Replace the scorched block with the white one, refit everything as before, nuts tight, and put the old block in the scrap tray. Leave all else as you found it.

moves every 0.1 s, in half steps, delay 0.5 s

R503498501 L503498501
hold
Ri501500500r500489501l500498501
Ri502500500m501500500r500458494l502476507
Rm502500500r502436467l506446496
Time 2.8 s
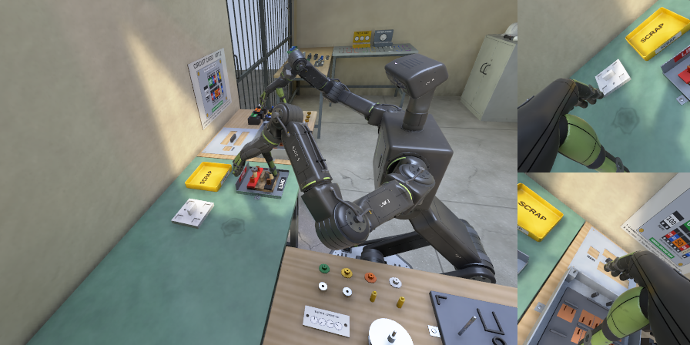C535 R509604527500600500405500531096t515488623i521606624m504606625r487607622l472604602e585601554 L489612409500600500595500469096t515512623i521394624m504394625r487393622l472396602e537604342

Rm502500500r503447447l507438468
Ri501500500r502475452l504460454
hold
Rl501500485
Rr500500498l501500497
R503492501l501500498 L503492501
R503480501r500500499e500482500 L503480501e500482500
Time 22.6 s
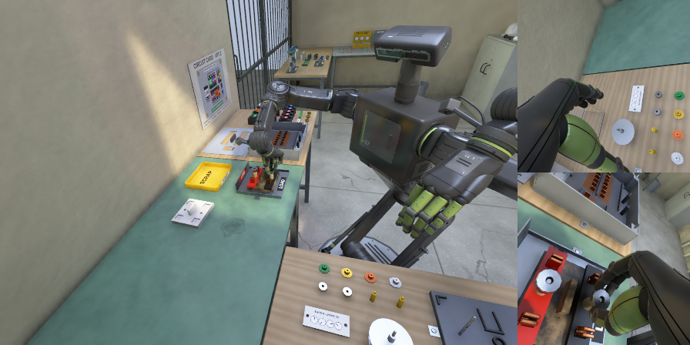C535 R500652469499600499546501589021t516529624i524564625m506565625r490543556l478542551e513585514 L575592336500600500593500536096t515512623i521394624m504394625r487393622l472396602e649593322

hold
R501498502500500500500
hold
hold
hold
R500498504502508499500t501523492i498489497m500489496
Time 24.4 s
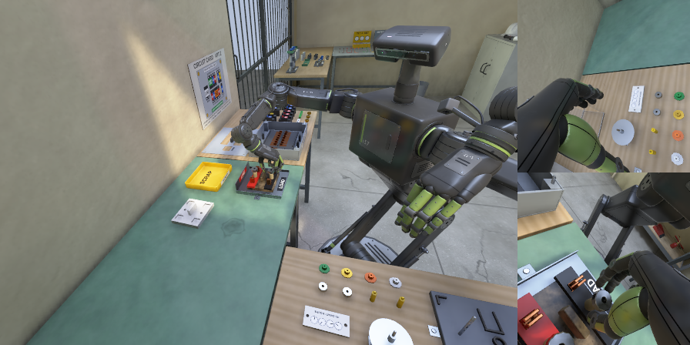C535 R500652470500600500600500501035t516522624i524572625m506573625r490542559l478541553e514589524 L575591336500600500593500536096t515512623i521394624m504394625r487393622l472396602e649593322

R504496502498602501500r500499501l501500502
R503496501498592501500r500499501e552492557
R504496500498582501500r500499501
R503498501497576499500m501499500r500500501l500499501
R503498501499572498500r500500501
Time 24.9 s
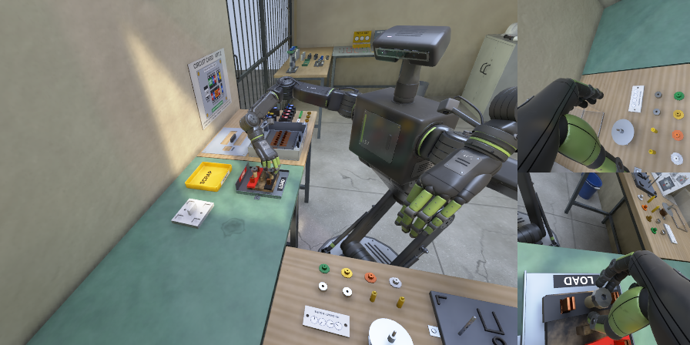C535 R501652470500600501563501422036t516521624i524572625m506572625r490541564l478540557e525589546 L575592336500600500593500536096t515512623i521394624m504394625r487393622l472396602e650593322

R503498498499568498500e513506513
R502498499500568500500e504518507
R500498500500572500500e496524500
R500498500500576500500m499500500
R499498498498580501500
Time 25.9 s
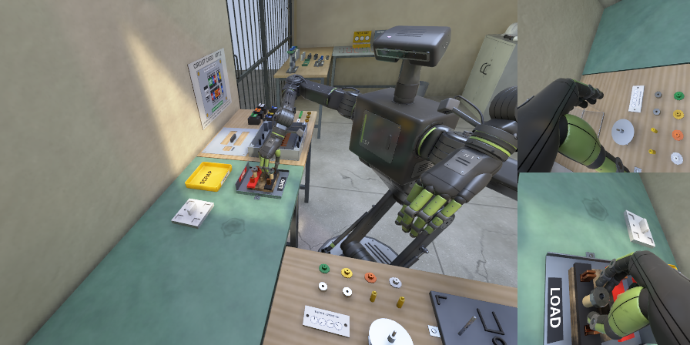C535 R502652470501600501425501434036t516521624i524572625m507572625r490540566l478539560e537591560 L575591336500600500593500536096t515512623i521394624m504394625r487393622l472396602e649593322

R500502500501606497500e454486399
R503502501501606497500e469462400
R501500502503606498500e481444408
R499498503502606499500e493442420
R499498503499592498500e498464443
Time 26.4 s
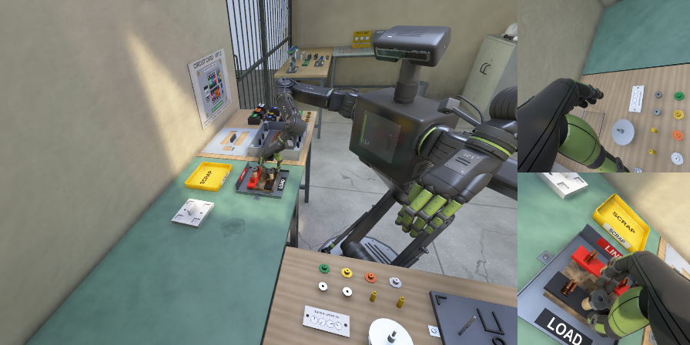C535 R501652469500600499404500527036t516521624i524572625m506572625r490540566l478539560e522588541 L575591336500600500593500536096t515512623i521394624m504394625r487393622l472396602e649593322

R499496503500552500500
hold
hold
hold
R501498502499498498500t499505500i500496500m500495500
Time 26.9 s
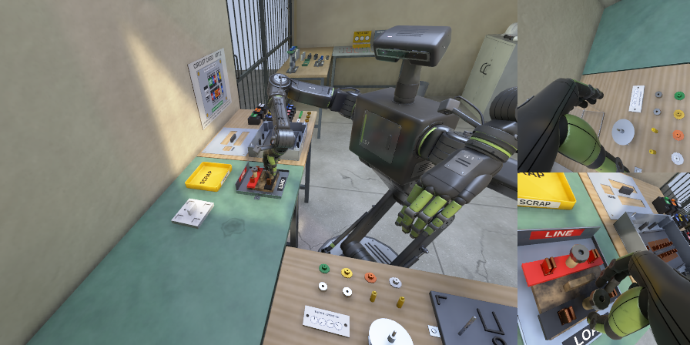C535 R501652469500600500470500596036t516521624i524572625m506572625r490540566l478539560e515578516 L575592335500600500593500536096t515512623i521394624m504394625r487393622l472396602e649593322

R501500502499496498500
R501500502500496500500i500496500m500495500
R502498503500496500500t500504500i500496500m500495500
R502498503500494500500t500504500i500496500m500495500
R501498502500490500500t500499500i500496500m500499500
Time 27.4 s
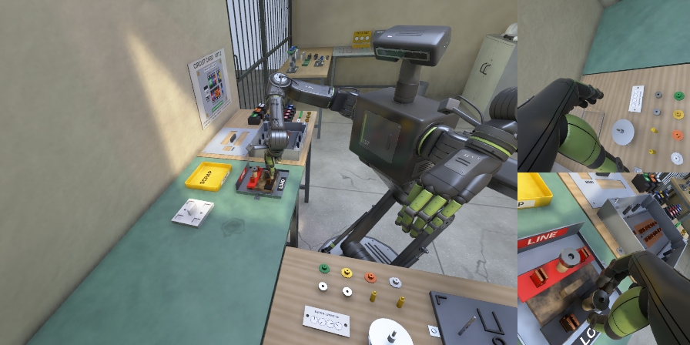C535 R501652470500600500484500599036t516521624i524572625m506572625r490540566l478539560e514577513 L575591336500600500593500536096t515512623i521394624m504394625r487393622l472396602e650593322

R501498502498480501500t500504499i499499500m500498499
R503498501498464501500t501511497i499496499m500495498r500500498l500501498
R503498501500436500500t501516496i498494498m500492497r500500497l501500497
R501498502501412502500t501512497i499494498m500494497l501501497e514486541
R503496501499402503500t500510497r500500497l501501497
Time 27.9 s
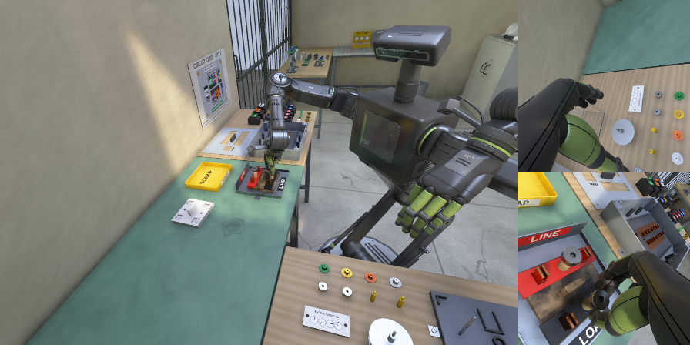C535 R501652470500600500479500598025t515526625i524566625m506566626r490540566l478539560e514577513 L575591336500600500593500536096t515512623i521394624m504394625r487393622l472396602e650593322

R503496501498398501500t500511497i499494498r500500497
R503496501498398501500t500512497i499492498m500492497l500500498
R503494501499398503500t500513497r500500497l500500498
R502494503501398502500t500514496i499491498m500491497l500500498
R502494503501400502500r500501497l500501498
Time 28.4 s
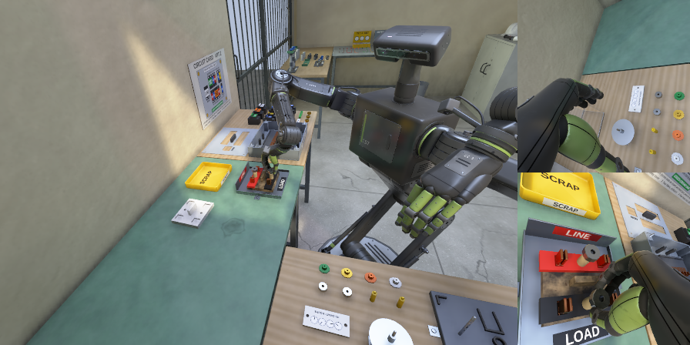C535 R501652470500600501430500571023t516528624i524567625m506565625r490540563l479539557e516575519 L575592336500600500593500536096t515512623i521394624m504394625r487393622l472396602e650593322

R502494503499406503500l500501498
R502494503498414501500r500501498l500501498
R502494503500422500500
R502496503500430500500
R502496503500436500500r499501499
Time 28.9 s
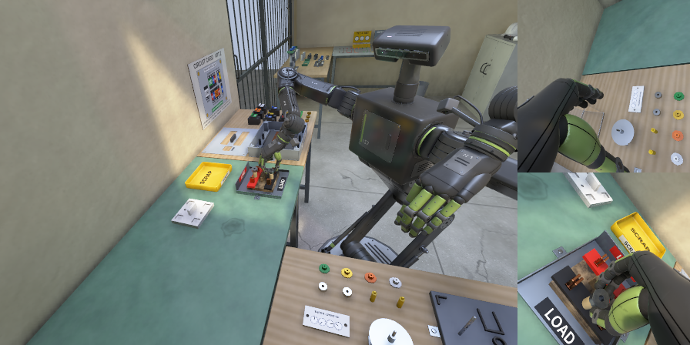C535 R501652470501600501402501483022t515529624i524567625m506566625r490540559l479540554e526579545 L575591336500600500593500536096t515512623i521394624m504394625r487393622l472396602e650593322

R502494503500438500500e505516509
R500496504500436500500e497526502
R500496504499436498500e490528495
R500496504501432497500e480532487
R500496504502420499500
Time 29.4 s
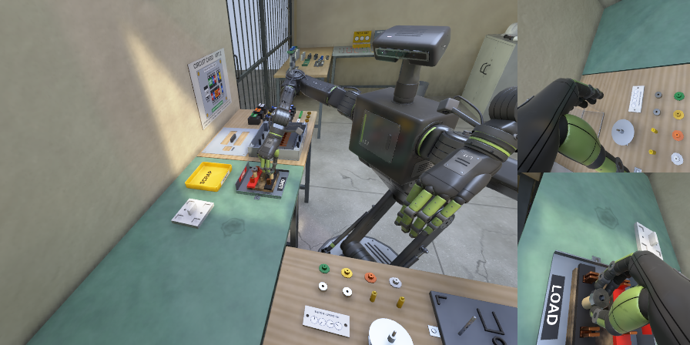C535 R501652470500600501441501419022t515530624i524567626m506566626r490541557l478541551e538585560 L575591336500600500593500536096t515512623i521394624m504394625r487393622l472396602e650593322

R500498504502410499500
R502498503501404497500t499512497i498489497m500490496r500501499
R503498505501400497500
R503498505502396496500
R500498504503396498500
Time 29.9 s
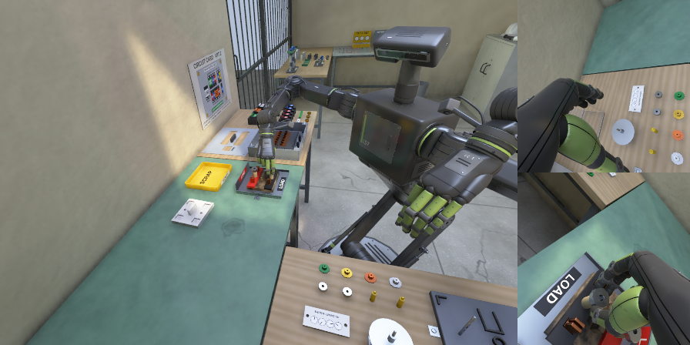C535 R501652470499600500493500400022t516530624i524567626m506566626r490542556l478541551e536592559 L575592336500600500593500536096t515512623i521394624m504394625r487393622l472396602e649593322

R502498503502396499500e455494415
R502498503502396499500e462484415
R500498504503398498500
R500498504503398498500t502513496i499491497e476494428
R501498502503396501500e483480435
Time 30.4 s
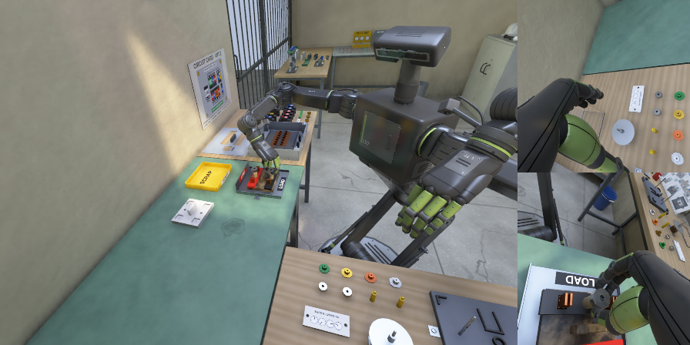C535 R500652469499600500581501441022t514530624i524567625m506567626r490543556l478541551e523595544 L575592335500600500593500536096t515512623i521394624m504394625r487393622l472396602e649593322

R501498502503396501500e490470445
R501498502503398501500e496456451
R501498502503404501500
R501498502502440499500t503515496i499493498e500482481
R501498502502480499500
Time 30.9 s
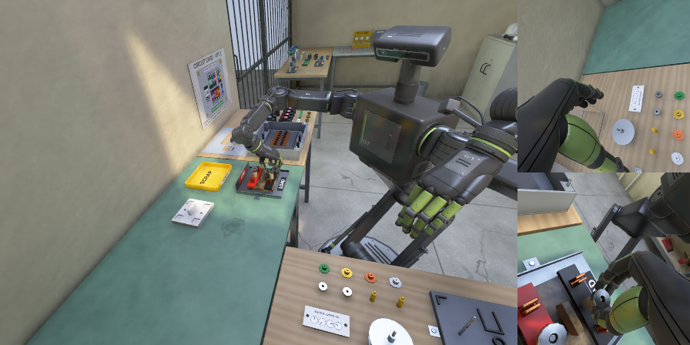C535 R500652469500600499594501534022t513529624i524565625m506566625r490543556l478541551e514593523 L575592336500600500593500536096t515512623i521394624m504394625r487393622l472396602e649593322

hold
hold
R499498503500506500500t502511497i499494499m500494498
R499498503500518500500t501504499i500498499m500498499
R500498504500554500500t500499500i500501500m500501500
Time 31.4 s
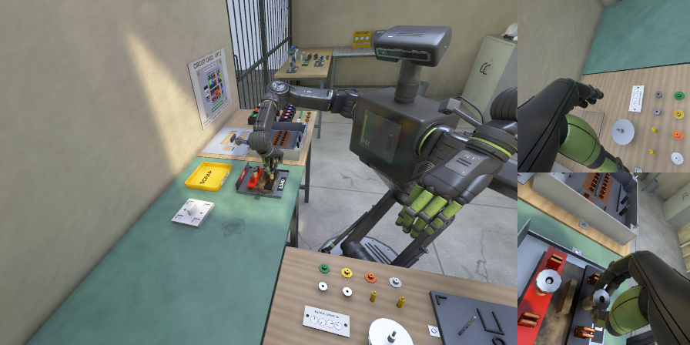C535 R500652469500600499546500589022t514528624i524565625m506565625r490543556l478541551e513585513 L575591336500600500593500536096t515512623i521394624m504394625r487393622l472396602e649593322

R500498504502588499500t501497500i500503500m500503500e502510518
R500498504501604497500t501495500i500505500m500504500
R502498503500608500500t501495500i500506500m500505499r500500503l500499502e509508546
R503498505500606500500i499503500m501504499r500499503l500498505
R503496505499604498500m501502500r500498507l500499504
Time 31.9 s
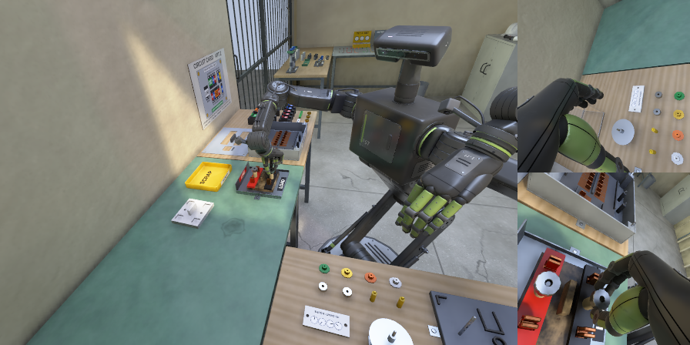C535 R500652469500600499555501584023t514528624i524566625m505566625r490543556l478541551e513585513 L575591336500600500593500536096t515512623i521394624m504394625r487393622l472396602e649593322

R503496505497604499500r500499503e527506578
R503498505498604501500t501500500l501500502
R502498503500604500500r500500502e545494585
R504498502499606498500
R503496501498604501500l500500502
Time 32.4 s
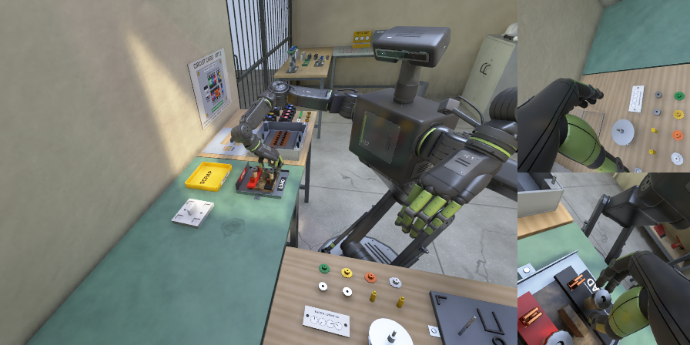C535 R500652470499600500600501502035t514522624i524572625m506572625r490542559l478540554e515587523 L575591336500600500593500536096t515512623i521394624m504394625r487393622l472396602e649593322

R504496502498602501500r500500502e554498568
R504496502497592499500r500500502l500500502
R503498501498584501500r500500502
R502500499500576500500e531488528
R503496498497572499500m500499500r500499501e523496519
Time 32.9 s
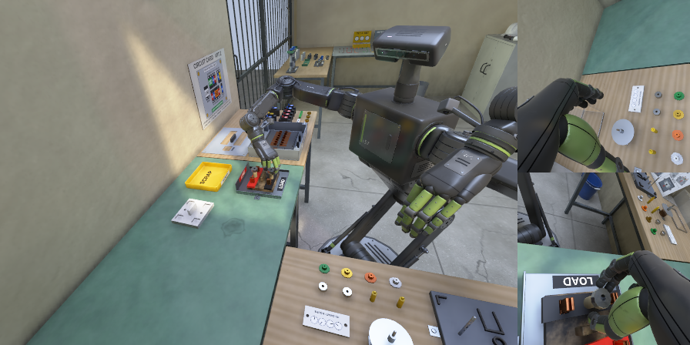C535 R501652470500600501555501416035t515521624i523571625m506572625r490541563l479540557e525588545 L575591336500600500593500536096t515512623i521394624m504394625r487393622l472396602e650593322

R503496498499568498500i500500501e515516517
R502498499499568498500e504522507
R501500502500572500500e497526502
R498498501500576500500
R497498499498580501500i500500499
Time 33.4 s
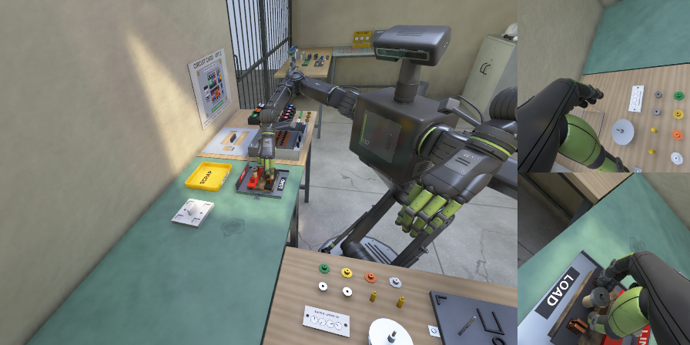C535 R501652470500600501477501403036t515521624i523572625m506572625r490541565l478540559e537586559 L575592336500600500593500536096t515512623i521394624m504394625r487393622l472396602e650593322

R498498497498588501500
R501498497499596498500
R501498497499600498500
R499500498500604500500
R499502498501606497500e441492393
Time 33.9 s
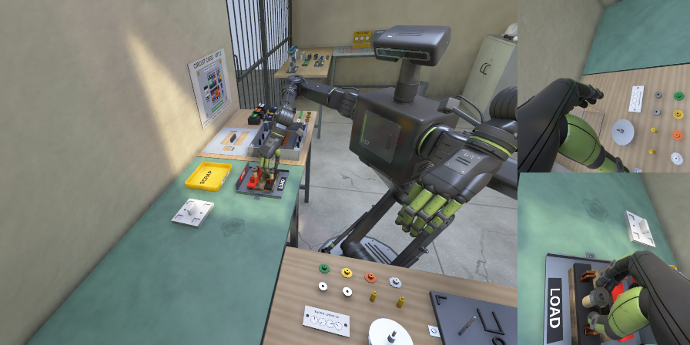C535 R502652470501600501425501433036t515522624i523572626m506572625r490540566l478540559e537591560 L575591336500600500593500536096t515512623i521394624m504394625r487393622l472396602e649593322

R500502500501606497500e455476396
R500500500502604496500e470448398
R501500502502604496500e483440407
R499498503502606499500e491452421
R499498503500594500500e498466443
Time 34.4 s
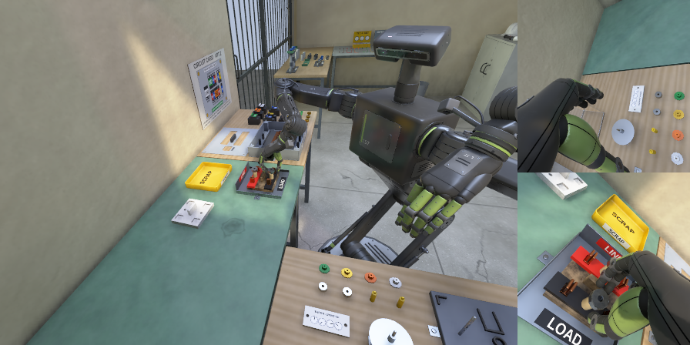C535 R501652469500600499404500527035t515522624i523572625m506572625r490540566l478540559e522589541 L575591336500600500593500536096t515512623i521394624m504394625r487393622l472396602e649593322

R499498503500554500500
hold
hold
hold
R501498502500498500500t500505500i500496500m500495500
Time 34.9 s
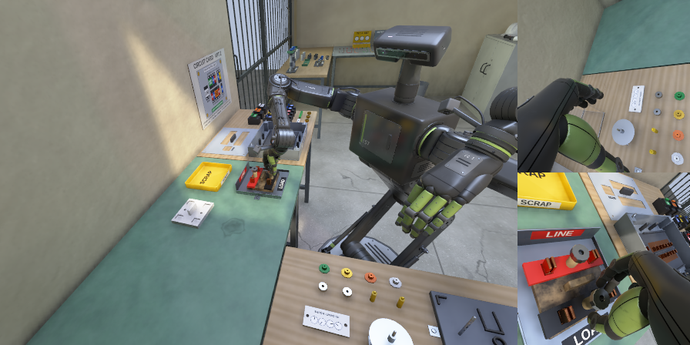C535 R501652469500600500470500595035t515522624i523572625m506572625r490540566l478540559e515578516 L575592335500600500593500536096t515512623i521394624m504394625r487393622l472396602e649593322

R501498502500496500500
R501498502500496500500m500495500
R502498503499496498500t500504500i500496500m500495500
R502498503499494498500t500504500m500499499
R501498502498490501500t500499500i500496500
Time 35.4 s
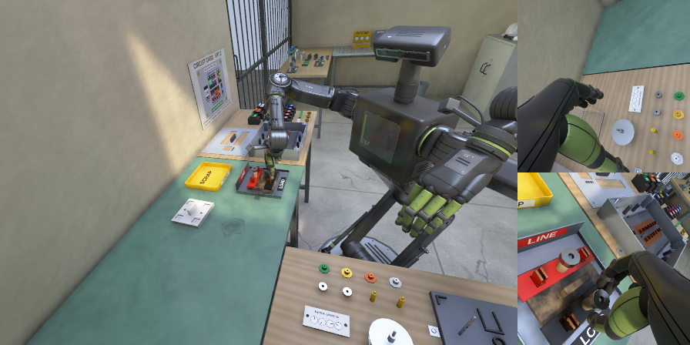C535 R501652469500600500484500599035t515522624i523572625m506572625r490540566l478540559e515576513 L575591336500600500593500536096t515512623i521394624m504394625r487393622l472396602e649593322

R501498502498480501500t500503499i500499500m500497499
R501498502500464500500t500509497i499497499m500493498r500501498l501500499
R503498501501436502500t501517496i499494498m499491498r500500497l501500497e508486521
R503498501499412503500t501517495i499492497m499491497
R503496501498400501500t500515496i499492498r500500497e520488563
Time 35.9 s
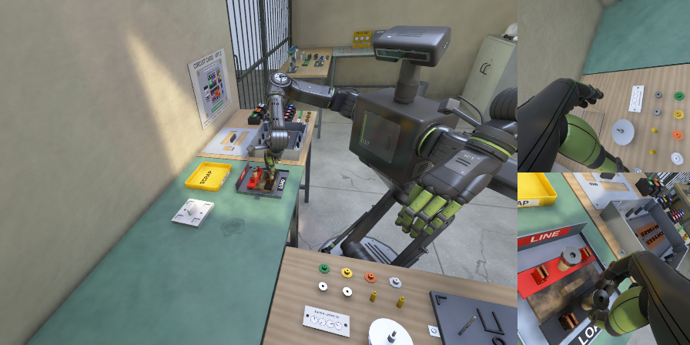C535 R501652469501600500480500598026t516526625i524567625m506567626r490540566l478540559e515576513 L575591336500600500593500536096t515512623i521394624m504394625r487393622l472396602e649593322

R504496502498398501500r500500497l500500498
R504496502500398500500l500500498
R504496502501398502500r500500497l500501498e540534607
R504496502499398503500e552554618
R502494503498400501500t499514496m501491497r500501497l500501498
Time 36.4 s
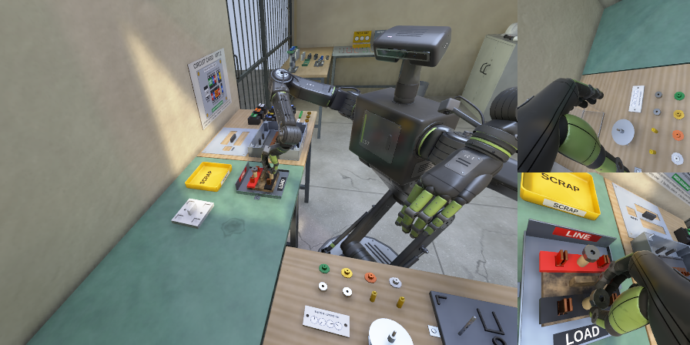C535 R501652469500600500437500578022t516529624i524567625m506566625r490540563l479540557e517574519 L575591336500600500593500536096t515512623i521394624m504394625r487393622l472396602e649593322

R502494503499408503500
R502496503499414503500
R502496503500422500500t499513496m500490496r500501498l500501498
R502496503499430498500
R502496503499434498500
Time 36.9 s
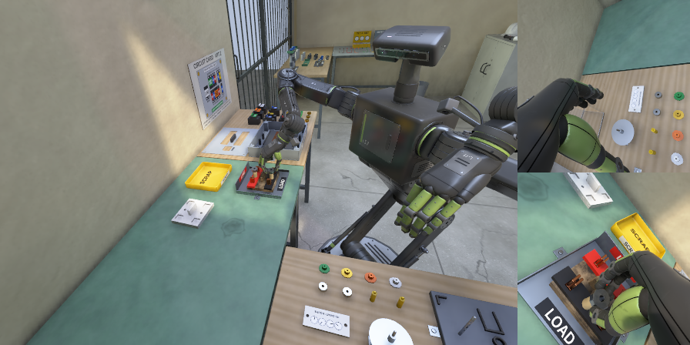C535 R501652469501600501402501482022t516529624i524567625m505566625r490540559l479541554e526580545 L575591336500600500593500536096t515512623i521394624m504394625r487393622l472396602e650593322

R500496504500436500500i499491497r499502499
R500496504500434500500e496522500
R500496504500434500500e487536494
R499496506501428497500e480532487
R499498506501418497500e465532470
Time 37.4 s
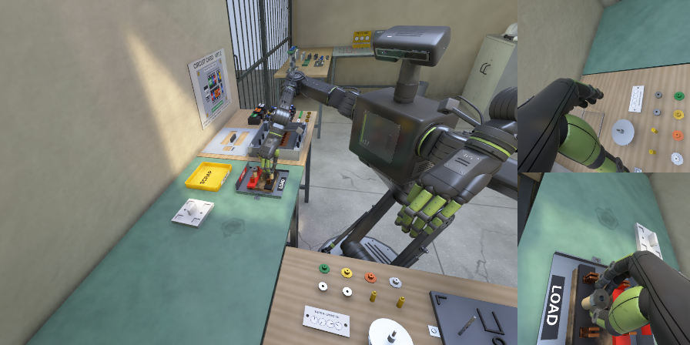C535 R501652470500600501442501419022t516530624i524567625m506566626r490541556l478542551e538587560 L575591336500600500593500536096t515512623i521394624m504394625r487393622l472396602e650593322

R500498504501410497500
R500498504501402497500
R500498504501398497500
R500498504501398497500e448498424
R502498503502398499500
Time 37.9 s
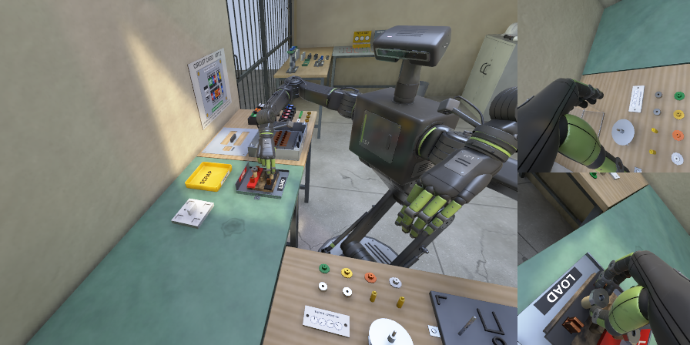C535 R501652470499600501504501400022t516530624i524567625m506566626r490543556l478542551e536593559 L575592336500600500593500536096t515512623i521394624m504394625r487393622l472396602e650593322

R502498503503398498500e459490417
R500498504503396498500 Le503496501
R500498504502396499500
R502500503502398499500e478486429
R501500502503398501500e485466434
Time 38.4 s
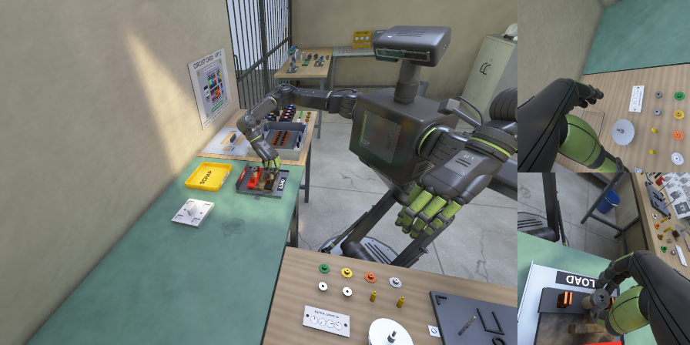C535 R500651469499600499583501444022t515530624i524567625m506567626r490543556l478542551e522596543 L575592336500600500593500536096t515512623i521394624m504394625r487393622l472396602e649593322

R501498502501398502500e491456444
R501498502500398500500e498456459
R501498502500410500500t503514497e500464469
R501498502500450500500
R501498502500486500500
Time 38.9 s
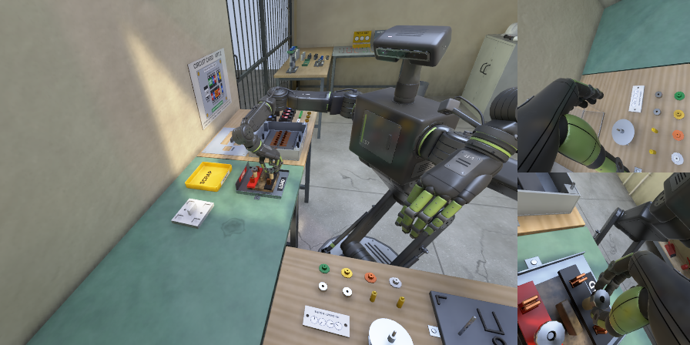C535 R500651469500600499593500538022t514529624i524565624m506566625r490543556l478542551e514593522 L575592336500600500593500536096t515512623i521394624m504394625r487393622l472396602e650593322

Rt501515495m500492497
hold
Rt500510497i499496499m500495498
R499498503500508500500t500502500i500499500m500499500
R499498503500526500500t500498501i500501500m500501500
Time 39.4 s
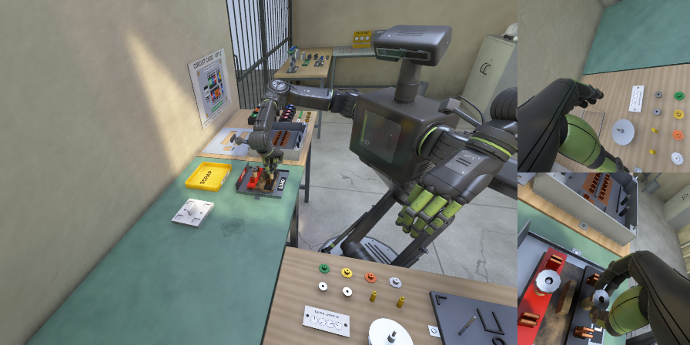C535 R500651469500600500546500589022t515528624i524565624m506565625r490543556l478542551e513583513 L575591336500600500593500536096t515512623i521394624m504394625r487393622l472396602e650593322

R499500503500562500500t500496500i500504500m500503500e501508509
R500500504499592498500t501496500i500505500m500504500
R500498504499604498500e506514541
R502498503500606500500i500499500
R503498505500606500500t500498500i500499500m500502499r500499504l501498502e515502559
R503498505498604501500i500501500l500499503
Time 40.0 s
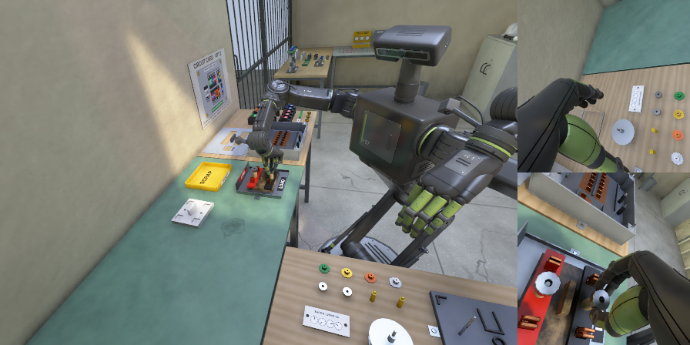C535 R500651469500600500552500585025t515527624i524566625m506566626r490543556l478542551e513584513 L575591336500600500593500536096t515512623i521394624m504394625r487393622l472396602e650593322

R502496503498604501500m500502500r500498507l501498506
R502498503497604499500l500500504e537502583
R502498503497604499500r500500503l500499502
R504496502498604501500i500501501r500500502l500500502e551498583
R504496502498604501500r500500502
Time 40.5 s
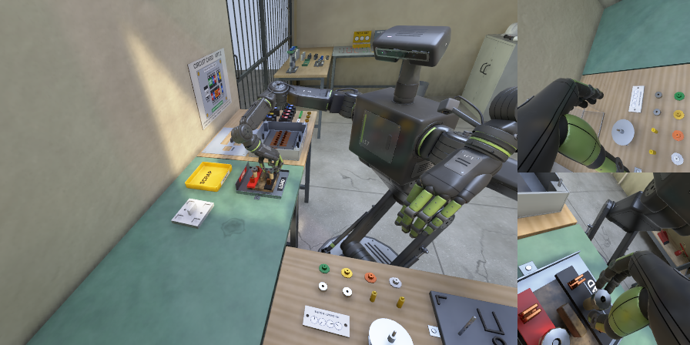C535 R500651470500600501600500507032t515523624i524569625m506570625r490543556l478542551e515587524 L575591336500600500593500536096t515512623i521394624m504394625r487393622l472396602e650593322

R504496502498600501500r500499503e554496565
R503498501497588499500r500500502l501500501
R504496500499580498500r500500501
R504496500500574500500l501500501
R503498498500568500500l500499501
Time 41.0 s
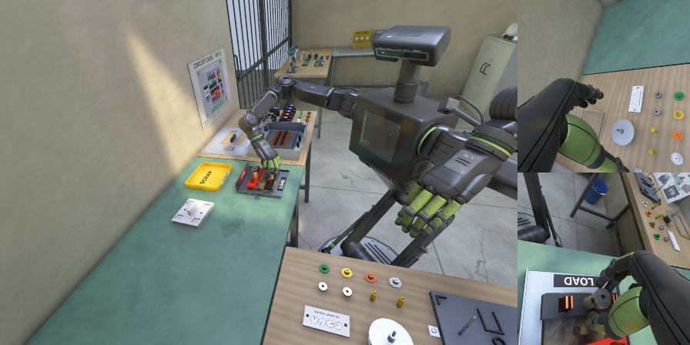C535 R501651470500600501560501420035t515522624i524571625m506572625r490541563l478540557e525587546 L575591336500600500593500536096t515512623i521394624m504394625r487393622l472396602e650593322

R502498499499566498500e512508512
R502498499499566498500e506524513
R501500502500570500500e496528500
R498498501500576500500e485520491
R499498498498580501500
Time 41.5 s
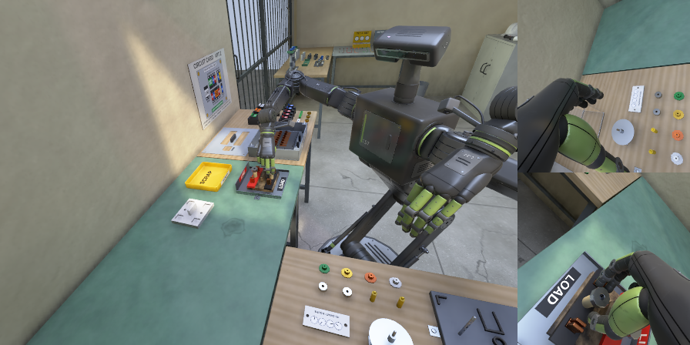C535 R501651470500600501482501402036t515522624i524572626m506572625r490541566l479540559e537586559 L575591336500600500593500536096t515512623i521394624m504394625r487393622l472396602e649593322

R498496497498588501500
R498498497500596500500
R499500498499600498500e434478412
R499502498499604498500
R500500500501606497500e443484396
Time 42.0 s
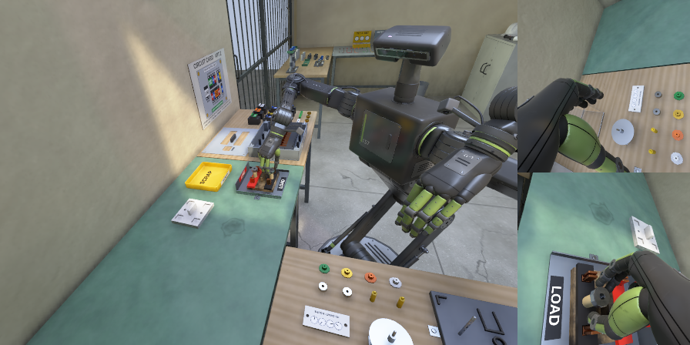C535 R502652470501600501425501433036t515522624i524572626m506572625r490541566l478539560e537591560 L575592336500600500593500536096t515512623i521394624m504394625r487393622l472396602e650593322

R500500500501606497500e455482396
R500500500503606498500e468462402
R501502502502606496500e482448410
R499500503501606497500e493450424
R499498503502592499500e496472444
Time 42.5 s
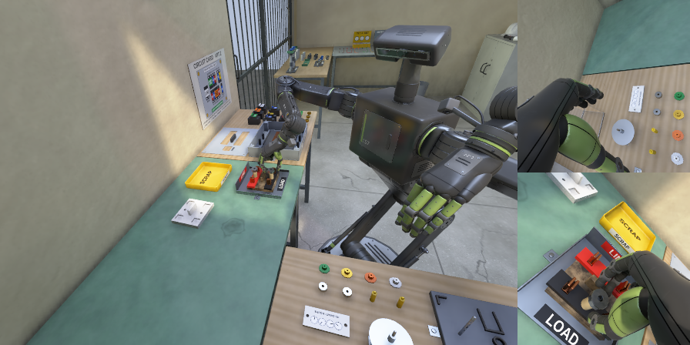C535 R501651469500600499402500518036t515522624i524572626m506572625r490541566l478539560e522587541 L575591336500600500593500536096t515512623i521394624m504394625r487393622l472396602e650593322

R499496503500552500500
R500498504
hold
hold
R501498502500498500500t500505500i500494500m500495500
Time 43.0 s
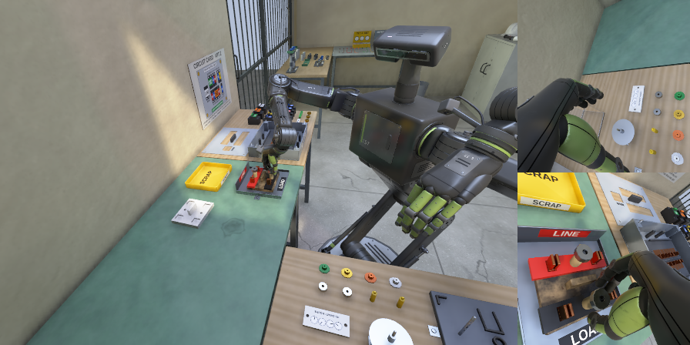C535 R501652469500600500453501588036t515522624i524572626m506572625r490541566l478539560e515578516 L575592336500600500593500536096t515512623i521394624m504394625r487393622l472396602e649593322

R501498502500496500500
R501498502500496500500i500494500m501495500
R501500502500496500500t500504500i500493500m501495500
R502500503500494500500t500503500i500498499m500495499
R501498502500490500500t500499500i499497499m500499499
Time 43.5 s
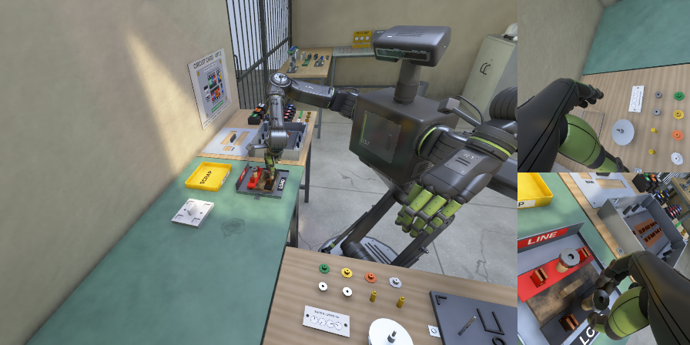C535 R501651469500600500484500599036t515522624i524572626m506572625r490541566l478539560e514577513 L575591336500600500593500536096t515512623i521394624m504394625r487393622l472396602e649593322

R501498502500480500500t500506498i499495498m500497498r500500499l501500499
R503498501498464501500t501513497i498492498m500494498r500500497l501500497
R503498501498436501500t501517495i499490497m500492497
R503496501498412501500r500500497e515484543
R503496501499400503500i499489497r500500497l501501497
